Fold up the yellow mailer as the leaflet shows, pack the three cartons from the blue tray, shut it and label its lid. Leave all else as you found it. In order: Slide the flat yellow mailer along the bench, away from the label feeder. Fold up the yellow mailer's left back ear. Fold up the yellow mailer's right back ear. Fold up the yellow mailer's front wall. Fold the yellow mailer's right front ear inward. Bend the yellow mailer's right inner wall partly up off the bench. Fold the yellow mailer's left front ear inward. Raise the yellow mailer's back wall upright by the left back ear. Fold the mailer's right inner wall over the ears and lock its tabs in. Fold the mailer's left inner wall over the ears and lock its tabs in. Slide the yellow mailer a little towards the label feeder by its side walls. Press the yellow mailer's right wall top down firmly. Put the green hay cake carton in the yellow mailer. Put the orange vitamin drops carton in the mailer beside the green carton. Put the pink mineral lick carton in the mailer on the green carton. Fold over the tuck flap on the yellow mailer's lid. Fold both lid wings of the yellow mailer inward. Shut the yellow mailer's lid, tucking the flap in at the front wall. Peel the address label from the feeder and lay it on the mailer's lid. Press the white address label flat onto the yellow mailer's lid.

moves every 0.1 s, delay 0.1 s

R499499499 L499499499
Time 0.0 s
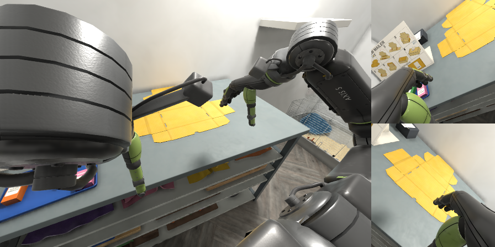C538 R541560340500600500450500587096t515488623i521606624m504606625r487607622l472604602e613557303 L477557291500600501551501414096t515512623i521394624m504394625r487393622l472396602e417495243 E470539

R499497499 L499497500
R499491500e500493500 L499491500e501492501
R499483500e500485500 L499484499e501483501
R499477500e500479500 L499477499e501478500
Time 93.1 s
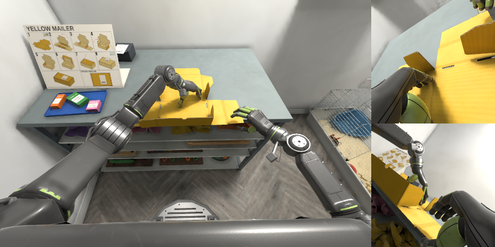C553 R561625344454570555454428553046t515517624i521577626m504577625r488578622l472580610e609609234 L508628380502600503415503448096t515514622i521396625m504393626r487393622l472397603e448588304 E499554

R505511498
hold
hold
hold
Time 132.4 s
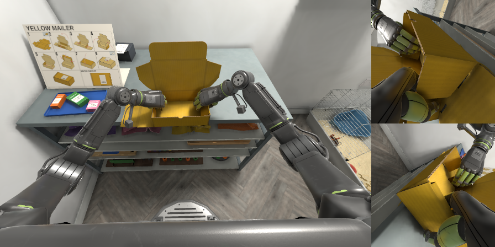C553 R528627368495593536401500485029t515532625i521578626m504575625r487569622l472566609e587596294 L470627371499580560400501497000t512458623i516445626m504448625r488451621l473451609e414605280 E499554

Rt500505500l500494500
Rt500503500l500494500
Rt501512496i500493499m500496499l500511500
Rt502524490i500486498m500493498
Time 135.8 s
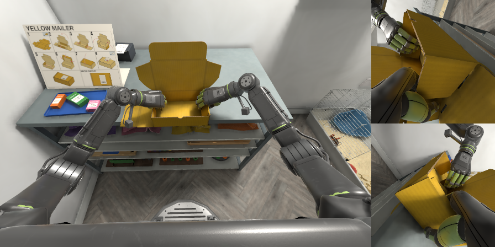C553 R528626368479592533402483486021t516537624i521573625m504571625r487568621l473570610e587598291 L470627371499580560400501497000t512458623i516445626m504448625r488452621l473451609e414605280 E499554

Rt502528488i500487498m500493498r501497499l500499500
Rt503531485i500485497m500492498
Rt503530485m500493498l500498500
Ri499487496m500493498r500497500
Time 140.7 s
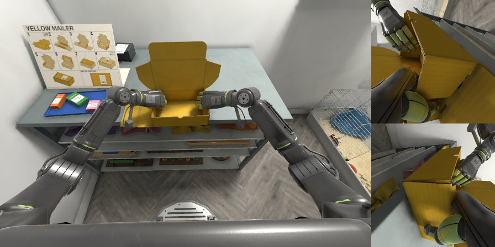C553 R528623371490568572401500486012t518540625i521567625m505566624r488565621l473567609e593605280 L470627371498580560400500497000t512458623i516445626m504448625r488452621l473451609e414605280 E499554

Rt495510496i500499500
Rm499500500
Rt494511495r500501500
Rt495521491i500494498m500498499r500501500
Rt497531484i499488496m500495498r500499500
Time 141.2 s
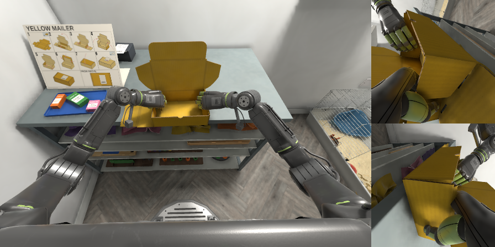C553 R528623371489566575401500486012t518540624i521568625m504566624r488564621l473567609e594605279 L470627371498580560400500497000t512458623i516445626m504448625r488452621l473451609e414605280 E499554

Rr500498499
R497502501503499500500m500496499r500496499
Rr500498500
Rr500499500
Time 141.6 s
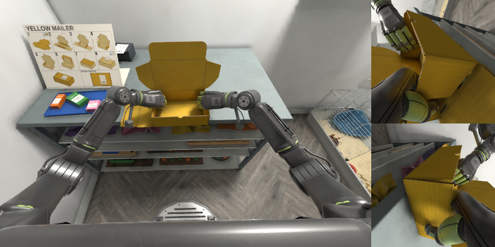C553 R528623371490566575401500487007t517542624i521565624m504563623r488562621l473567609e594605279 L470627371498580560400500497000t512458623i516445626m504448625r488452621l473451609e414605280 E499554

Rt498528486i500491498r500502501
R496504501t497527487i500492498r500503501
R496508501t497526487
R496512501t496525488i500493498r500501500
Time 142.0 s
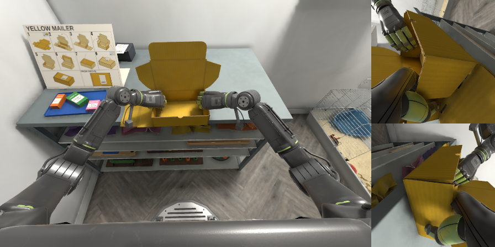C553 R528623371491566575401500488007t517542624i521564624m504563623r488564622l473567609e593605280 L470627371498580560400500497000t512458623i516445626m504448625r488452621l473451609e414605280 E499554

R496516501i500494498m500498499
R497517501t502527487i499493498r500499499
Rr500499499
Rr500498499
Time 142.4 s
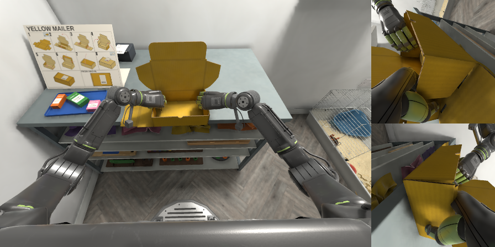C553 R528623372491566574401499488007t516541624i521563624m504563623r488564621l473567609e593606280 L470627372498580560400500497000t512458623i516445626m504448626r488451621l473451609e414605281 E499554

hold
Lt506476488m501508496l500501500
L501514498t502489496i502509497m500504498r500501500
Rt502526487 L500510498t500501500i500499500m500499500r500499500l500499500
L500506498t500502500i499497500m500497500r500497500l500497500
L500501500t501504500i499496500m500495500r500495500l500496500
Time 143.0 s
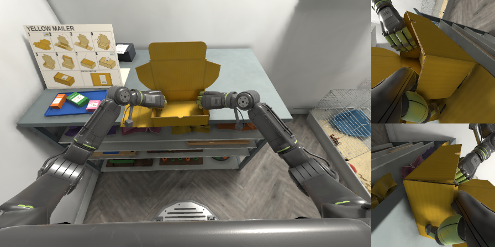C553 R528623372491566574401499488006t516542624i520563624m504562623r488562620l473567609e593606280 L470627371498580559400500497000t512459623i516444626m504448626r488451621l473452609e414605281 E499554

L500497502t501513500i500488499m500487500r500488501l499482501
Lt501516500i501487499m500489500r500484501
Lt502516500i503490499m500490500l500487500
Rt503523489 Lt502511500i503497500l500495499
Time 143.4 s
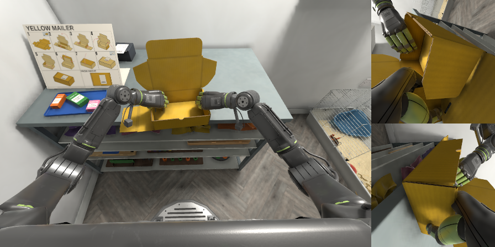C553 R528623371490566574401499487004t515544623i520563624m504564623r487564621l473567609e593606279 L470627370498581558400500497020t514470624i516435625m504437626r488440621l472438610e414604280 E499554

Lt501501501i503501501r499497500l500497499
Lt500497501i503500501l500495499
Lt500493500i502500500m500502499r499502500l500499500
L501500501t500490499i501502499m500503499r500504500l500503500
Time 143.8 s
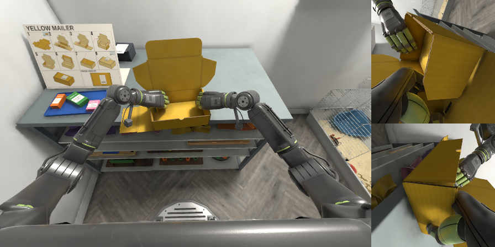C553 R528624371489566574401499487004t515544623i520563624m504564623r487564621l473567609e593605280 L470627370498581558400500498031t515478624i520431626m504432626r487433622l472431609e414604280 E499554

Lt500496500i500502500m500500499r500499500l500500501
Li500501500m500499500l500499500
Ll500497500
hold
